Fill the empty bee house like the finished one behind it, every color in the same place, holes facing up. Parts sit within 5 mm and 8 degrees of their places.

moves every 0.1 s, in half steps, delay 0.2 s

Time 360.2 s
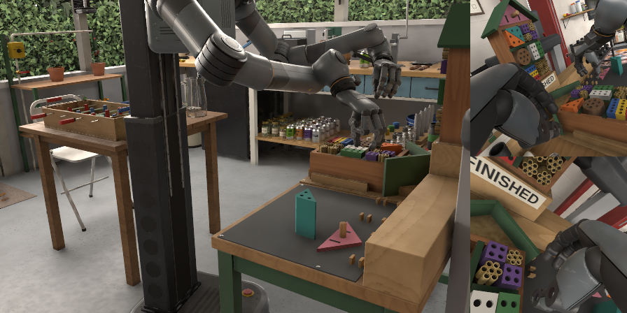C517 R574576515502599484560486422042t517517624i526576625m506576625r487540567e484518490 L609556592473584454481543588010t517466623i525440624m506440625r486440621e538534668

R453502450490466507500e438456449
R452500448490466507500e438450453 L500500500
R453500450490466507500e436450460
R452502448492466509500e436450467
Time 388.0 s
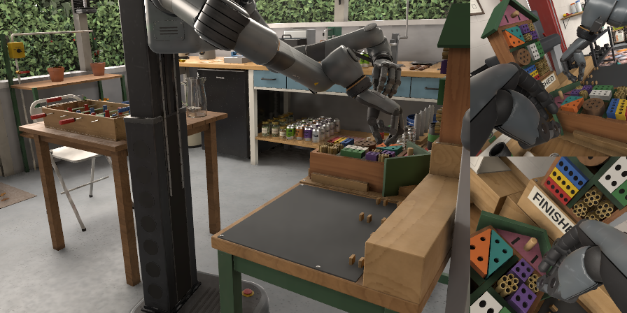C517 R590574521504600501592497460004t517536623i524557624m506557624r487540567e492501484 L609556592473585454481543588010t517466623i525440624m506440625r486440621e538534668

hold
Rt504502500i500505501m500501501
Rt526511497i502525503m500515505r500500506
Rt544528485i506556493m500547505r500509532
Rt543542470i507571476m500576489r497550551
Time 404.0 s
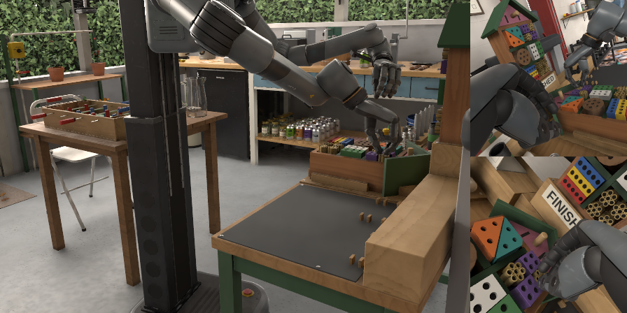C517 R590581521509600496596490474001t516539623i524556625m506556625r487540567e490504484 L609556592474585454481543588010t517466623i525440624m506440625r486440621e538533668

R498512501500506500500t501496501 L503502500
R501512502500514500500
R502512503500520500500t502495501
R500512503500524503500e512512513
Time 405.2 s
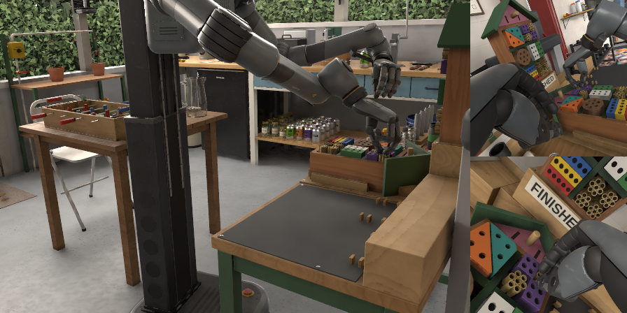C517 R590580522508599494587490451003t518537624i524556625m506556625r487540567e493507488 L609556593474585454481543588010t517466623i525440624m506440625r486440621e538534668

R500466500t500501500
Rt499504499
hold
R500500500
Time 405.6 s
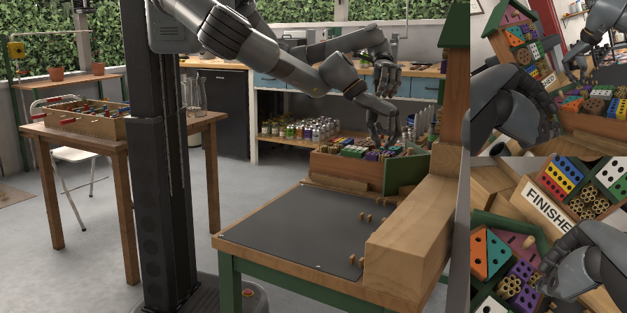C517 R590575521508600494587490451007t517533625i524556625m506556625r487540567e493505486 L609556592473585454481543588010t517466623i525440624m506440625r486440621e538534668

Rt500502500
R497486500t500496500i501505500m500505500
R494464499t500490500i501511500m500511500
R481446501t500487499i501513500m500513499
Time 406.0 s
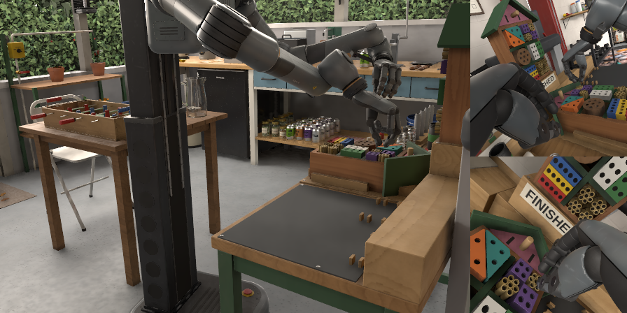C517 R590575521508600494587490451004t517537624i524557625m506557625r487540567e492504486 L609556592473585454481543588010t517466623i525440624m506440625r486440621e538534668

R460438502e478466474
R441440504m500504500e468464469
R429444505i500501500e458468469
R426450504e454472472
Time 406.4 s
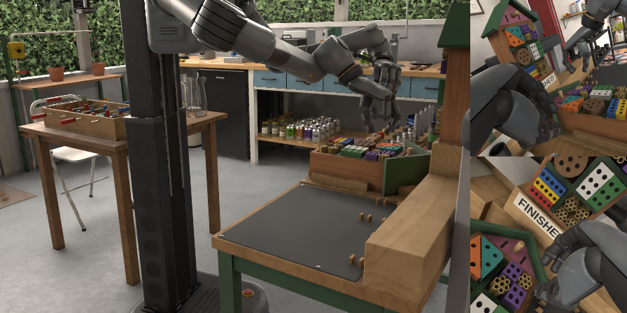C517 R584563522508599494587490451029t517524623i526570625m506570624r487540567e487498480 L609556592473584454481543588010t517466623i525440624m506440625r486440621e538534668

R428452506e454472474
R435460506e457476479
R451470504e467480485 L501500502
R472482503
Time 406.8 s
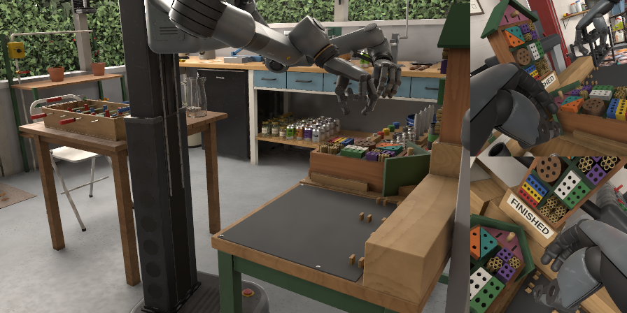C517 R568552523508599494587490451031t517523623i526570625m506570625r487540567e477492474 L609556592473584454481543588010t517466623i525440624m506440625r486440621e538534668

L501500502
R498500501
hold
hold
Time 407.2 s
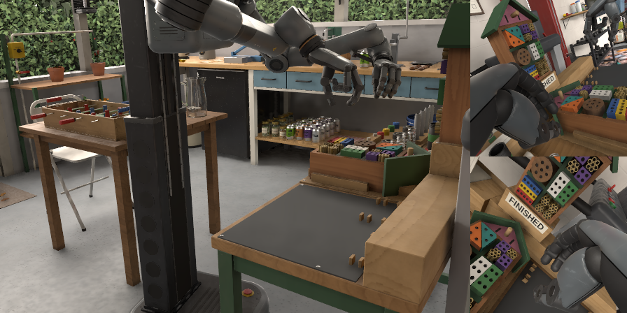C517 R563549523508599494587490451031t517523623i526570625m506570625r487540567e475491473 L609556592473585454481543588010t517466623i525440624m506440625r486440621e538534668

hold
R499500498 L499500498
hold
R499500498
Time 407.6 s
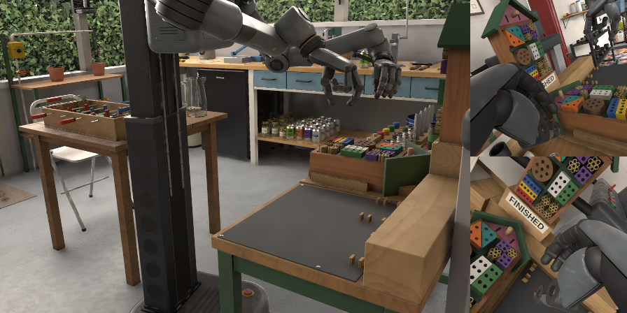C517 R563549523508600494587490451031t517523623i526570625m506570625r487540567e474490473 L609556592473585454481543588010t517466623i525440624m506440625r486440621e538534668

hold
hold
hold
hold
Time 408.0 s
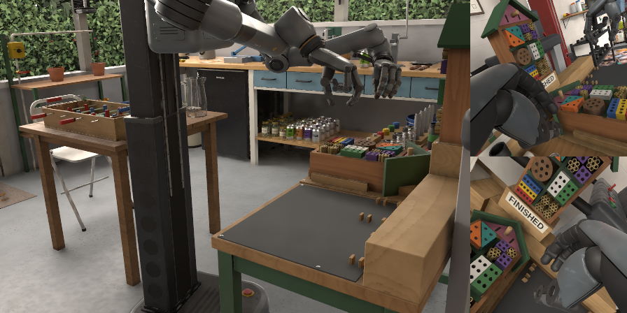C517 R563549523508600494587490451031t517523623i526570625m506570625r487540567e474490473 L609556592473585454481543588010t517466623i525440624m506440625r486440621e538534668

done
